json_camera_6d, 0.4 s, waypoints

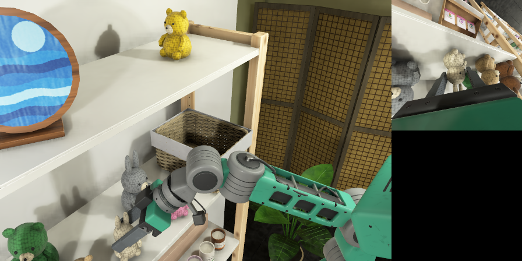R -168 236 722, -71 61 36, 2 52 -86, 56. Camera 2010, 0 -86 -52
{"arm": {"position": [-0.168, 0.236, 0.722], "rotation": [0.706, 0.601, 0.375, 0.015, 0.517, -0.856], "gripper": 0.056}}

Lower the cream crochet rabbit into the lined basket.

{"arm": {"position": [-0.168, 0.236, 0.722], "rotation": [0.706, 0.601, 0.375, 0.015, 0.517, -0.856], "gripper": 0.026}}
